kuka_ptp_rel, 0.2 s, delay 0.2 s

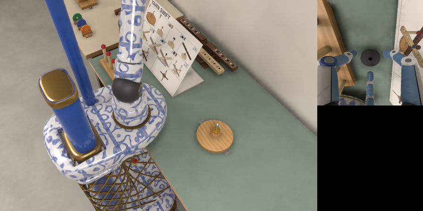R joints -44 33 22 123 -25 28 121, 232 336 39, -1 0 -100, 81 -59 0, 71, tips 0 -44 146, 37 22 147, -37 22 146. Torso joints 586. Base. Camera -178 -639 1103, 29 51 -81, 85 -52 -2

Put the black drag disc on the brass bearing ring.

PTP_REL {A1 -0.87, A2 1.20, A3 -1.15, A4 0.17, A5 -0.81, A6 -1.48, A7 0.65}
GRIP(71.1)
